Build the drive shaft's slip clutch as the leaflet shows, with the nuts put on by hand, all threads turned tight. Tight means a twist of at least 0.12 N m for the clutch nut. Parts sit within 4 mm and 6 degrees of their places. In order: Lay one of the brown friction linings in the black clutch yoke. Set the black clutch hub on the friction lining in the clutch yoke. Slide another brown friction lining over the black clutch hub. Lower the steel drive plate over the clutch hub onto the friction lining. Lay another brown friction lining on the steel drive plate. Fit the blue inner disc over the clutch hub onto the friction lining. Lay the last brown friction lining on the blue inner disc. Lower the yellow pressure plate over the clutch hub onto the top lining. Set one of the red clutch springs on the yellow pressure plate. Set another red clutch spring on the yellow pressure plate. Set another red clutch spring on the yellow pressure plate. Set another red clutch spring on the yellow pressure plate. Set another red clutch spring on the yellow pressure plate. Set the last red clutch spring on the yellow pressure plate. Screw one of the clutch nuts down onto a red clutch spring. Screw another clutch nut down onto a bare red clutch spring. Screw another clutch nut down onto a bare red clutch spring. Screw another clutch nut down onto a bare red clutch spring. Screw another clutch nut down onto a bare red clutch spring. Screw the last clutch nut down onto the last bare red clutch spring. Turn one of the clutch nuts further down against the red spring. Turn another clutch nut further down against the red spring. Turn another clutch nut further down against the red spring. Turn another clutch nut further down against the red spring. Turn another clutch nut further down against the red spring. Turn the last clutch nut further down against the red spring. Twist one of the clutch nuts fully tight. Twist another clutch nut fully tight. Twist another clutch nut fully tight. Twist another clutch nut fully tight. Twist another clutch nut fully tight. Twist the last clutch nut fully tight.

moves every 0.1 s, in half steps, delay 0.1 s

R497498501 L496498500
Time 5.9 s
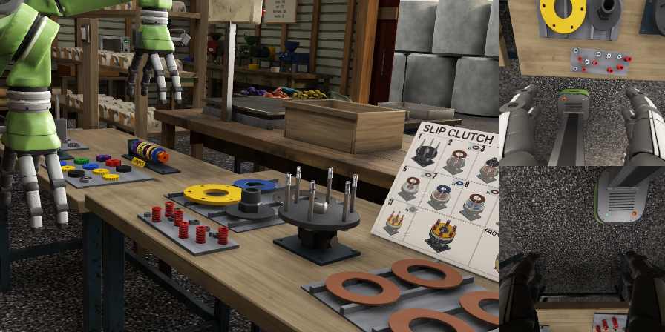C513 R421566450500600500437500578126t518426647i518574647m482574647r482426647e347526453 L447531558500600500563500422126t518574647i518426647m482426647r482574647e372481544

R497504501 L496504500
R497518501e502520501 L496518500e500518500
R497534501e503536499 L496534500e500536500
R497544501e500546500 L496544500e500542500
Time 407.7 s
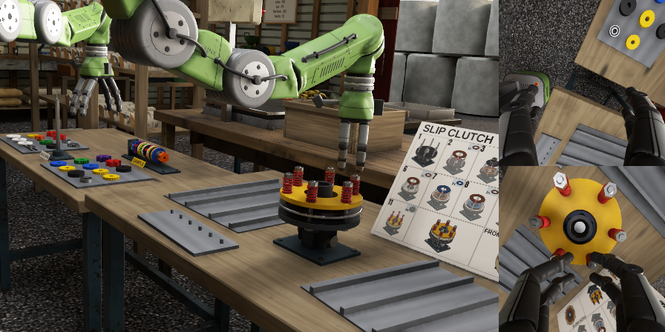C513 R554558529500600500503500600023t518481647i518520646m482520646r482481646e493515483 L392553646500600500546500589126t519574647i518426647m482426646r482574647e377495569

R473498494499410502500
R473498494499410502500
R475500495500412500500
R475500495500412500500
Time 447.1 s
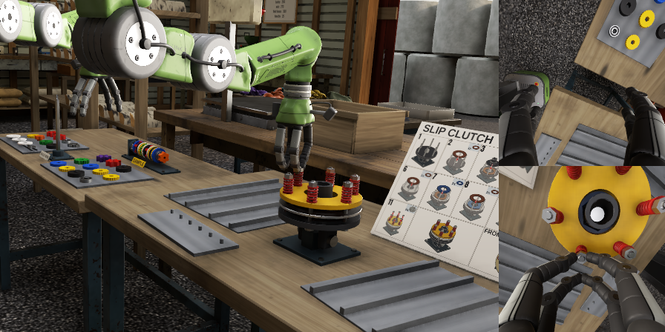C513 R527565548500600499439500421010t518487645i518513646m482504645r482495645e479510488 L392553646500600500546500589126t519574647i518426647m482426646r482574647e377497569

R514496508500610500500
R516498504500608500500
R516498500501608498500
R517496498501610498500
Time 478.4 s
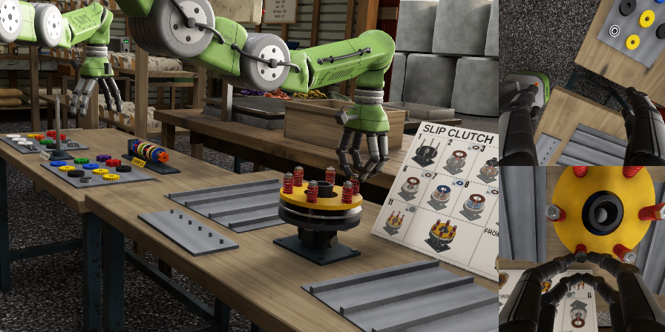C513 R562564537500600500436500577017t517483646i518516646m482508645r482492645e501507490 L392553646500600500546500589126t519574647i518426647m482426646r482574647e377497569

R486470497500490500500t501496500
R469460494500480500500t501500500i500501500m500507501r500493501
R438468492500458500500t501502500
R406488490499438502500m500502500
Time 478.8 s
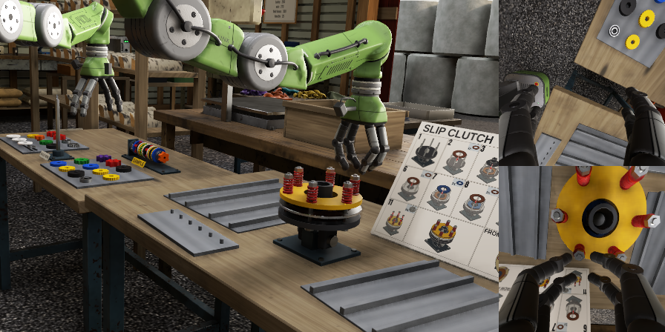C513 R558558537501600500427500569025t518479646i518520647m482518646r482482646e496509488 L392553646500600500546500589126t519574647i518426647m482426646r482574647e377497569

R391498489499430502500r500499500
R389500490499428502500r500499500
R390504491499426502500
R399510491499430502500
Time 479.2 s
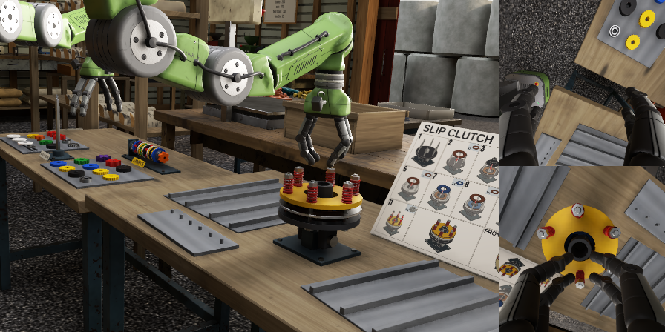C513 R535557535501600500403501524024t518480647i518520647m482519646r482481646e480516481 L392553646500600500546500589126t519574647i518426647m482426646r482574647e377497569

R432530491499452502500
R466544495499476502500
R489532499
R498512499
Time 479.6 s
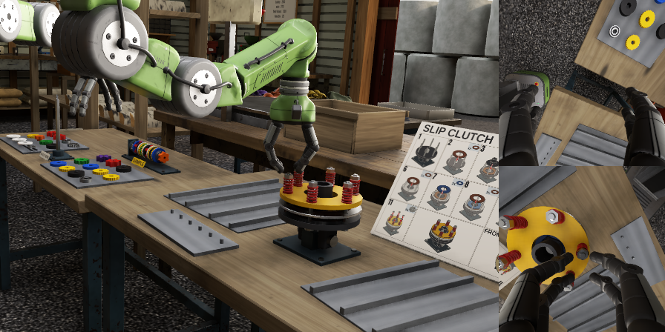C513 R523564534501600500400501494024t518480647i518520647m482519646r482480647e473520477 L391553646500600500546500589126t519574647i518426647m482426646r482574647e377497569

hold
Re502488504
hold
hold
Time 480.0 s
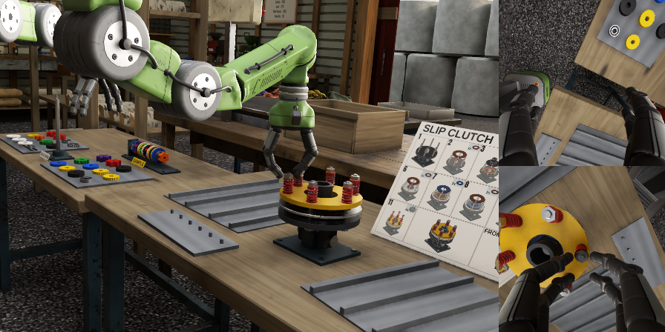C513 R523565534500600500400500494024t518480647i518520647m482519646r482480647e473519477 L392553646500600500546500589126t519574647i518426647m482426646r482574647e377497569

R498500496500498500500t500503500i500497500m500498500r500503500
R499500497499496502500t500505500i500495500m500496500r500505500
R500500496t500505500i500495500m500496500
Rt500505500i500495500m500496500r500505500
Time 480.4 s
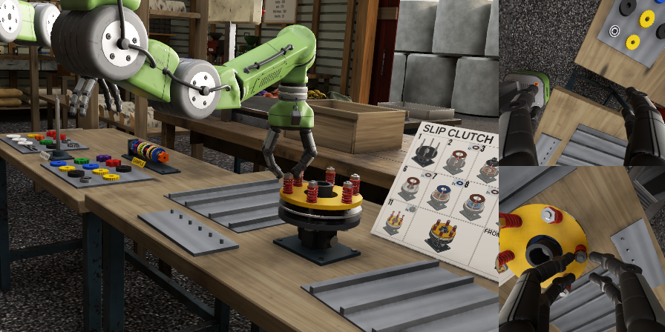C513 R523565534500600499400500492017t518484647i518517647m482517646r482483647e473519477 L392553646500600500546500589126t519574647i518426647m482426646r482574647e377497569

Rt501500500i500495500m500496500r500505500
Rt500499500i500499500m500496500r500505500
Rm500495500r500505500
R499500497m500495500r500505500
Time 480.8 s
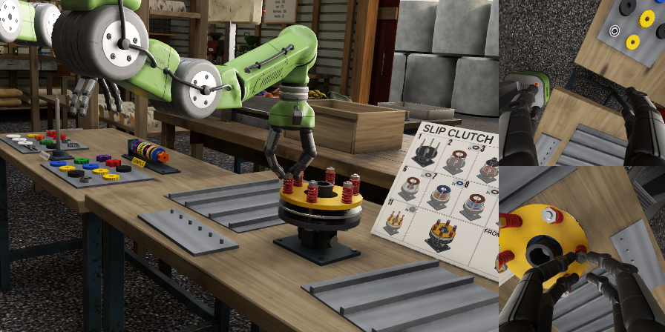C513 R523565533500600499400500492015t519483647i518515647m482513646r482489647e473519477 L392553646500600500546500589126t519574647i518426647m482426646r482574647e377497569

Rm500495500r500505500
R501500498502502501500m500495500r500505500
R501500498500512500500m500495500
R504498498500526500500t500507497i500489496m500491496r500509496
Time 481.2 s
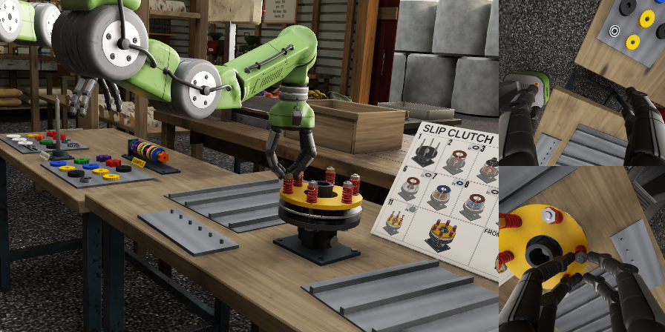C513 R523565533499600500400499494016t518483647i518515647m482508647r482494647e473519477 L392553646500600500546500589126t519574647i518426647m482426646r482574647e377497569

R506498497501550498500t500520491i500472486m500475485r500525484
R512498495501574498500t500526487i500465480m500468478r500533477
R513498494500586500500i500466479m500469478
R512498491500584500500t501527485i500462476m500466475r500535474
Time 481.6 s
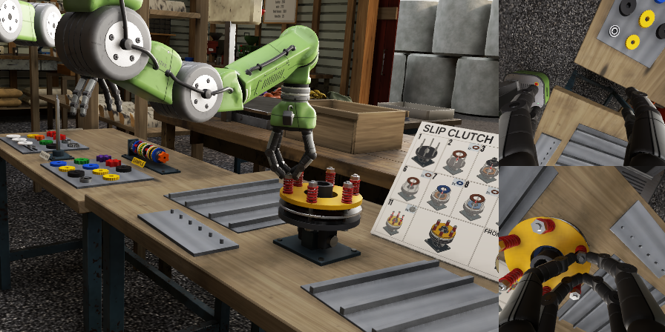C513 R525565533500600500407500536011t517486646i518513646m482505645r482496646e475521477 L392553646500600500546500589126t519574647i518426647m482426646r482574647e377497569

R508498493500560500500t501530483i500459472m500463471r500538470
R505498496500534500500t502532481i500456468m500461468r500541466
R503498495500524500500
R501498494500522500500
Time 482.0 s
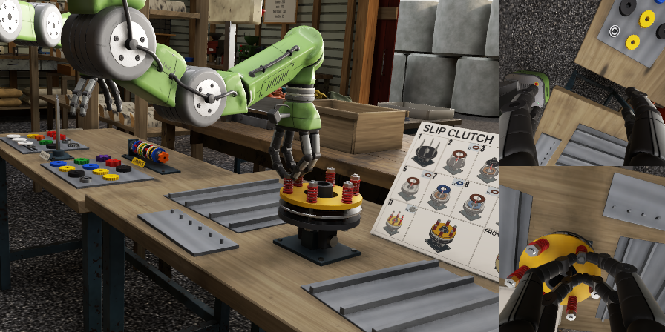C513 R526565532499600500427500569010t517486646i518513646m482505645r482496645e475523478 L392553646500600500546500589126t519574647i518426647m482426646r482574647e377497569

R500498496500520500500
R502498497501520498500
R506498497499520497500
R507498499498518499500t498528482
